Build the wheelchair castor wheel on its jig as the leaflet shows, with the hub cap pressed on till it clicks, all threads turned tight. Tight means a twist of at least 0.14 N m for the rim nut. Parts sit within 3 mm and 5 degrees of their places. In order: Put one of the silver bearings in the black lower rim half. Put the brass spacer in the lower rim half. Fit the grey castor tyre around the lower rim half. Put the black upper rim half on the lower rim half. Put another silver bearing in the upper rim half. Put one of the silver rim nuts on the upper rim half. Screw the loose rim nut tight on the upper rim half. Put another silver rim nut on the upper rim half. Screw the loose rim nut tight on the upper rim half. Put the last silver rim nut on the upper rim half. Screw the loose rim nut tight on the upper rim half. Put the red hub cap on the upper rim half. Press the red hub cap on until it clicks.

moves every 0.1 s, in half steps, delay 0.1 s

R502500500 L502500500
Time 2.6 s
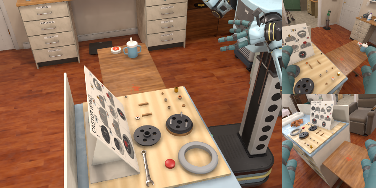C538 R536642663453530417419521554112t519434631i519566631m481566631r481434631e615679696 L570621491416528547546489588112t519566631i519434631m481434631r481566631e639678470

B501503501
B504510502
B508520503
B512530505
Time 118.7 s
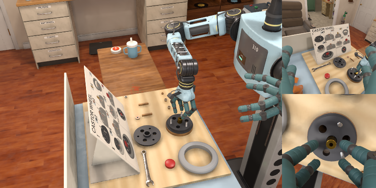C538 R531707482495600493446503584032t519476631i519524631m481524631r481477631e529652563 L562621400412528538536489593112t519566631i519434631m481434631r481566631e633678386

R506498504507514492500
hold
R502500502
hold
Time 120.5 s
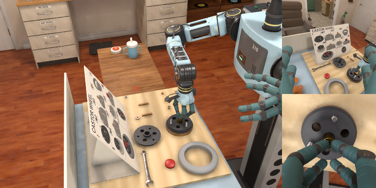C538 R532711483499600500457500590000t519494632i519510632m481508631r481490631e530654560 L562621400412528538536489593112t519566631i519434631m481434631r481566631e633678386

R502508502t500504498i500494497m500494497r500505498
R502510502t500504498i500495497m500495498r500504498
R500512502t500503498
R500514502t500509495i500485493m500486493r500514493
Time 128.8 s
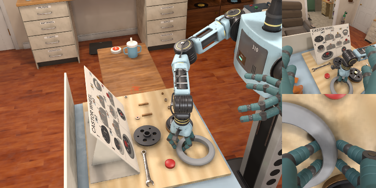C538 R526724451500600500409500541019t518482630i519517631m481517631r481482631e537657526 L562621400412528538536489593112t519566631i519434631m481434631r481566631e633678386

R502486502i500454464m500453463
R502476502498498500500e494482500
R502466504
R502466504
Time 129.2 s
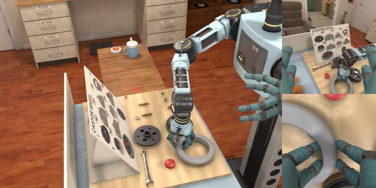C538 R526721451499600500408499540018t518483630i519517631m481517631r481482630e536655526 L562621400412528538536489593112t519566631i519434631m481434631r481566631e633678386

hold
R502488502
hold
hold
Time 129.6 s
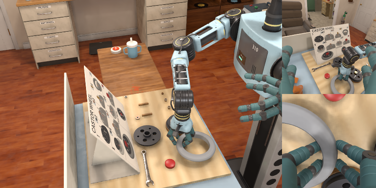C538 R526718451499600500408500540018t518483630i519517631m481517631r481482630e536654527 L562621400412528538536489593112t519566631i519434631m481434631r481566631e633678386

hold
R502474502500492498500
R500450506500482498500
R490432527500466500500
R478432553500452500500
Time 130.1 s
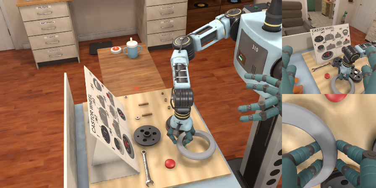C538 R526715451500600500407500536018t518483630i519517631m481517631r481482630e535652527 L562621400412528538536489593112t519566631i519434631m481434631r481566631e633678386

R462450582500446500500
R453470599502444498500
R448484607502446500500e475486595
R451492603502450500500e482486589
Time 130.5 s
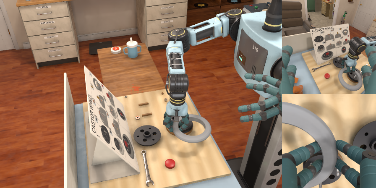C538 R520706462499600500400499507018t518483630i519517631m481517631r481482630e530648538 L562621400412527538536489592112t519566631i519434631m481434631r481566631e633678386

R462504582502462500500
R476516556502474498500
R488516529
hold
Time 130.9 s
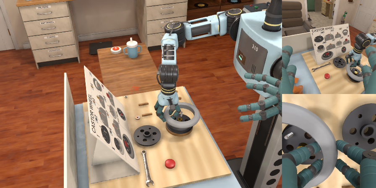C538 R513707477498600500402499481018t518483630i519517631m481517631r481482630e528647552 L562621400412528538536489592112t519566631i519434631m481434631r481566631e633678386

R500502506
hold
hold
hold
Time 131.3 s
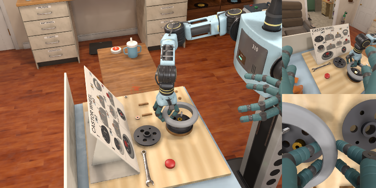C538 R512708478499600501402499480018t518483630i519517631m481517631r481482630e528647553 L562621400412528538536489593112t519566631i519434631m481434631r481566631e633678386

R502514504500498500500
R502528504502498502500
R502534504t501531482i499454464m499453463r499545465
R502528504
R502522502
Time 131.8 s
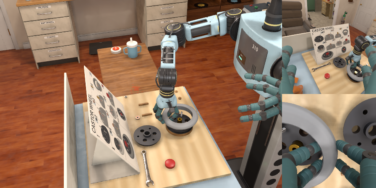C538 R512712478498600502402498479018t518483630i519517631m481517631r481482630e528649552 L562621400412528538536489593112t519566631i519434631m481434631r481566631e633678386

R502520502
R502520502
R502518502
R502512502
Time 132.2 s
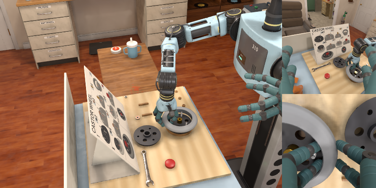C538 R512716478497600502402498479018t518483630i519517631m481517631r481482630e529652552 L562621400412528538536489593112t519566631i519434631m481434631r481566631e633678386

hold
hold
hold
R502502502500500500500t501524488i499462475m499461475r499537476
Rt500509497i500485494m500485494r500514494
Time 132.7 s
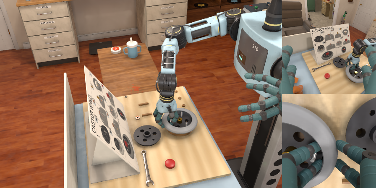C538 R512717478498600502402498479018t518483630i519517631m481517631r481482630e529652552 L562621400412528538536489593112t519566631i519434631m481434631r481566631e633678386

Rt500499500i500501500m500501500r500499500
Rt500497500i500503500m500503500r500497500
Rt500495500i500504500m500504500r500496500
Rt500493501i500507500m500508500r500494500
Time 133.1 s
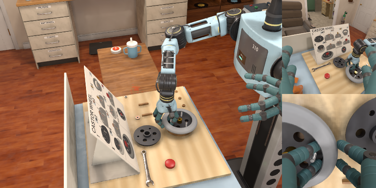C538 R512717478498600501402498479022t518481630i519520631m481519631r481480631e529652552 L562621400412528538536489593112t519566631i519434631m481434631r481566631e633678386

Rt501492501r500493500
Rt501491502i500504500m500504500r500493501
Rt501491502r500494501
Rr500497501
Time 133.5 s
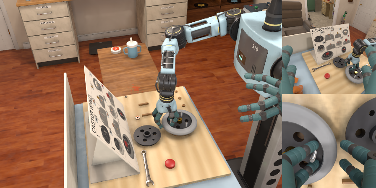C538 R512717478498600501402498479034t518475630i519526631m481526631r481474631e529652552 L562621400412528538536489593112t519566631i519434631m481434631r481566631e633678386

R504504504t500493501r500501500
hold
Rt500501500i500497499m500496499r500504499
Rt500507499i500490498m500490498r500509498
Rt500511498i500484496m500484496r500515496
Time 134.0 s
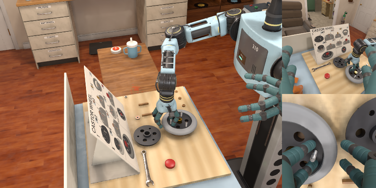C538 R512717478498600501402498479038t519472631i519526631m481526631r481473631e529652552 L562621400412528538536489593112t519566631i519434631m481434631r481566631e633678386

R500496502500500502500t500509498i500489497m500489497r500511497
R500482502t500499500i500502500m500502500r500499500
R500464502494504502500t500489502i500514502m500514502r500489502
R502452504486512499500t500487502i500517502m500517502r500486502
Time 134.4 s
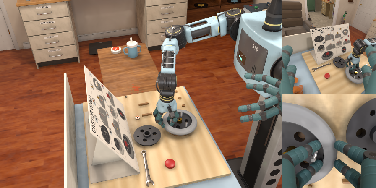C538 R512717478498600501402498479020t519480629i519516629m481516629r481481629e529652552 L562621400412528538536489593112t519566631i519434631m481434631r481566631e633678386

R496446502474520496500
R484444495462528493500e499492550
R465454484456534495500
R446470470452538497500
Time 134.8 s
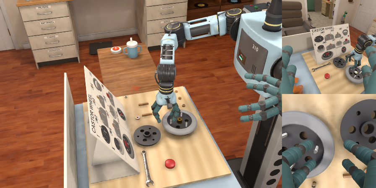C538 R511708478498599488401497490048t519467631i519532631m481531631r481468631e529650559 L562621400412528538536489592112t519566631i519434631m481434631r481566631e633678386

R435486461452538501500
R429496455452538503500
R429502457451538507500
R435508459453536509500
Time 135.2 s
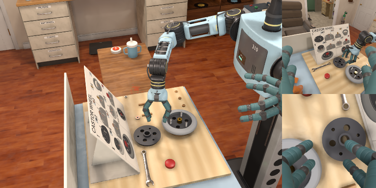C538 R499704470493591459401499516049t519467631i519533631m481532631r481468631e530655564 L562621400412528538536489593112t519566631i519434631m481434631r481566631e633678386

R450520470459530509500
R471532484472522506500
R488536495484512505500
hold
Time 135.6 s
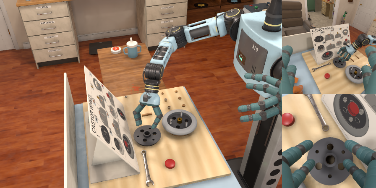C538 R491708464481580443405500532049t519467631i519533631m481532631r481467631e532661566 L562621400412528538536489593112t519566631i519434631m481434631r481566631e633678386

R502512502
hold
hold
hold
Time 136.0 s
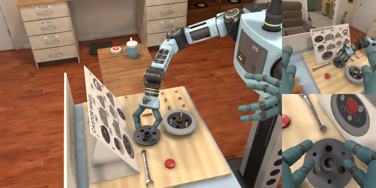C538 R491710464479579442406500533049t519467631i519533631m481532631r481467631e533662566 L562621400412528538536489593112t519566631i519434631m481434631r481566631e633678386

R502516500e500500496
R502534498
R500544498
R502544500
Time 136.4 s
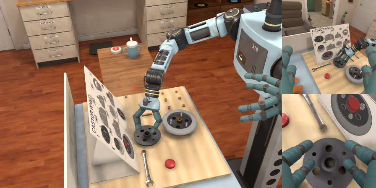C538 R491713464479579442406500533049t519467631i519533631m481532631r481467631e533662566 L562621400412528538536489593112t519566631i519434631m481434631r481566631e633678386

R502530502
hold
hold
R500502504500502500500r500499500
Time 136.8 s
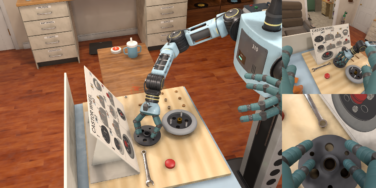C538 R491718463479579442406500533049t519467631i519533631m481532631r481468631e534664565 L562621400412528538536489593112t519566631i519434631m481434631r481566631e633678386

hold
R500502502m500501500
hold
R502502502t500512499i500489500m500489500r500512500
hold
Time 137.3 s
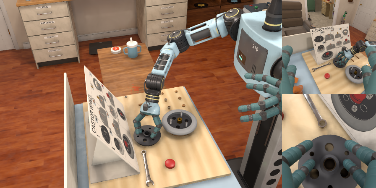C538 R491718464479579442406500534049t519467631i519533631m481532631r481467631e534665565 L562621400412528538536489593112t519566631i519434631m481434631r481566631e633678386

Rt500502500i500497500m500497500r500504500
Rt500506498i500488497m500488497r500514497
Rt500513496i500479493m500477493r500524492
Rt500519493i500472488m500469488r500531487
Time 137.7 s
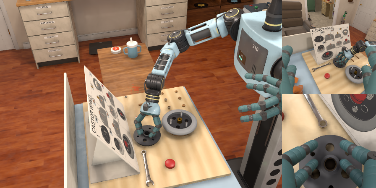C538 R491718463479579442406500534031t519476631i519523630m481526631r481474631e534665565 L562621400412528538536489593112t519566631i519434631m481434631r481566631e633678386

Ri500480491m500472488r500527488
Rt500504498i500493497m500476490r500524490
R502498502t500489505i500518508m500498501r500501501
R502490502
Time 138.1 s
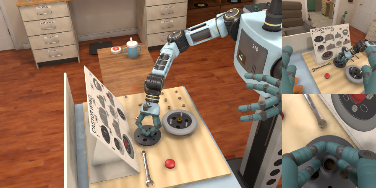C538 R491718464479579442406500534000t519490626i519503624m481522630r481478630e534665565 L562621400412528538536489593112t519566631i519434631m481434631r481566631e633678386

R500480502t500491504m500497501r500502501
R500468502r500504501
R502466502m500495500
Rr500505499
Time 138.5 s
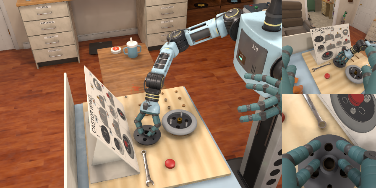C538 R490715464479579442406500534024t519480631i519520631m481523632r481476632e533663565 L562621400412528538536489593112t519566631i519434631m481434631r481566631e633678386

Rm500494499r500506499
Rr500506498
Rm500493498r500507498
hold
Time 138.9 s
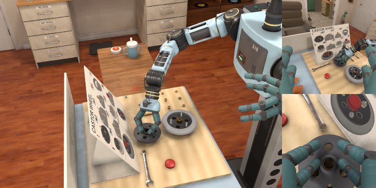C538 R491713464479579442406500534024t519479631i519520631m481523632r481477632e533663565 L562621400412528538536489593112t519566631i519434631m481434631r481566631e633678386

R502494502m500492497
R502474502r500508497
R506450504m500492497
R525434514500498500500m500492497r500509497e492470522
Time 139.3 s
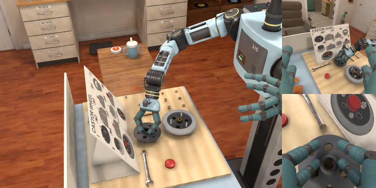C538 R491711464479579442406500534024t519479631i519520631m481523632r481477632e533662566 L562621400412528538536489593112t519566631i519434631m481434631r481566631e633678386

R548434523502498498500m500491497r500509497
R576450535
R597468543m500490497r500510497
R609482548502498498500
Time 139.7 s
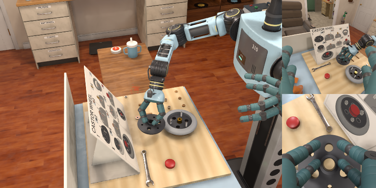C538 R497702466480579442406500533024t519479631i519520631m481523631r481477631e532658571 L562621400412528538536489592112t519566631i519434631m481434631r481566631e633678386

R613488548e518496557
R611490548m500489497r500511497e518494551
R603494545502498498500
R582506536m500488497r500512496
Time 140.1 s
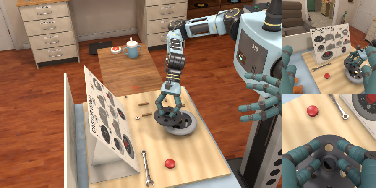C538 R518699475480579443406500533024t519479631i519520631m481523631r481477631e536657584 L562621400412528538536489592112t519566631i519434631m481434631r481566631e633678386

R556516526
R531516514
Rm500487496r500512496
R504502502502500498500r500513496
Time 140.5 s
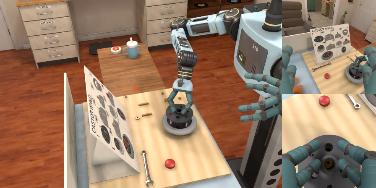C538 R527701479481580443405500532024t519479631i519520631m481523631r481478631e538659586 L562621400412528538536489592112t519566631i519434631m481434631r481566631e633678386

R502500502m500486496
hold
hold
R502506500502500500500m500485496r500514496
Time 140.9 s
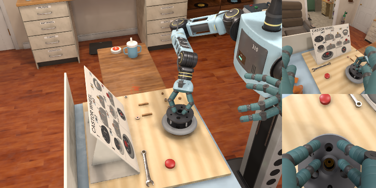C538 R527701479481581444405501532024t519479631i519520631m481523631r481478631e538659586 L562621400412528538536489593112t519566631i519434631m481434631r481566631e633678386

R502512498504502500500
R502514498m500485495
R502512500m500484495r500515496
hold
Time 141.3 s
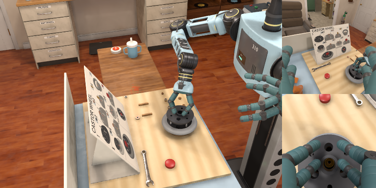C538 R527703478481582445406500533024t519479631i519520631m481522632r481478631e538660585 L562621400412528538536489593112t519566631i519434631m481434631r481566631e633678386

hold
Rm500484495r500516495
Rm500483494
hold
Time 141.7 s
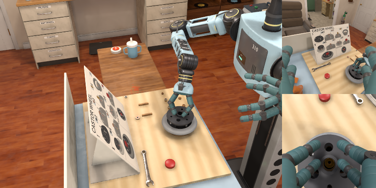C538 R527704478481582445406500533024t519479631i519520631m481522632r481478632e538660585 L562621400412528538536489593112t519566631i519434631m481434631r481566631e633678386

Rr500517494
R500500502m500483494
Rr500518494
R500502502m500482494
R502506502
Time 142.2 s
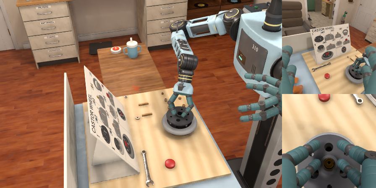C538 R527704478481582445406500533024t519479631i519520631m481522631r481478632e538660585 L562621400412528538536489593112t519566631i519434631m481434631r481566631e633678386

R502510502
R502514502r500519493
R502516502m500481493
R502518502
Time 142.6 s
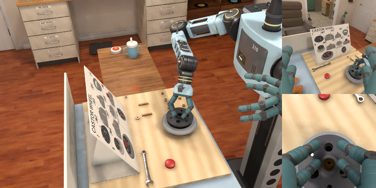C538 R527707478481582446406500533024t519479631i519520631m481522631r481478631e538661585 L562621400412528538536489593112t519566631i519434631m481434631r481566631e633678386

R502518502r500520493
R502520502
R502516502m500480493
R502510502
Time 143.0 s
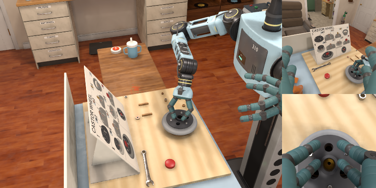C538 R527710478481582445406500533024t519479631i519520631m481522631r481478631e539663585 L562621400412528538536489593112t519566631i519434631m481434631r481566631e633678386

hold
Rr500521492
Rm500479492
hold
Rt500493500i500507500m500485494r500515494
Rt500489500i500511500m500491495r500510495
Rt500491500m500492495r500508495
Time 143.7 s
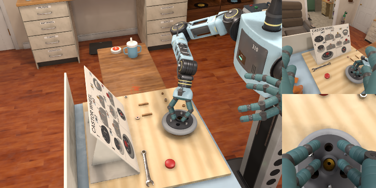C538 R527711478481582445406500533028t519478631i519522631m481522631r481478631e539663585 L562621400412528538536489593112t519566631i519434631m481434631r481566631e633678386

Rm500493496r500506496
Rm500495497r500505497
Rm500496498r500504498
Rm500498499r500502499
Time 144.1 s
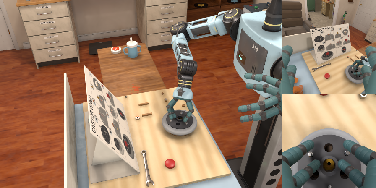C538 R527711478481582445406500533045t519469631i519531631m481523629r481477629e539663585 L562621400412528538536489593112t519566631i519434631m481434631r481566631e633678386

Rm500499500r500501500
Rm500501500r500499500
Rm500502501r500498501
Rm500503501r500497501
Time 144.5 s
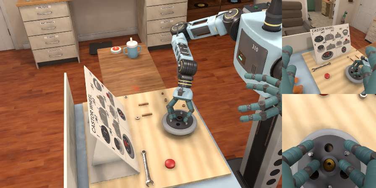C538 R527711478481582445406500533046t519469631i519531631m481525630r481475630e539663585 L562621400412528538536489593112t519566631i519434631m481434631r481566631e633678386

Rm500504501r500495501
Rm500505501r500495501
R500490502r500496501
R500474502m500503501r500497501
R502462502
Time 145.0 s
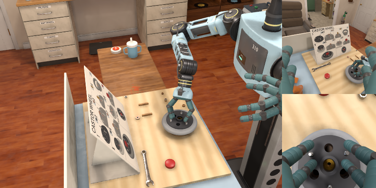C538 R527709478481582445406500533046t519469631i519531631m481530631r481470631e539662585 L562621400412528538536489593112t519566631i519434631m481434631r481566631e633678386

R502458504e492478501
R502466502e492480499
hold
hold
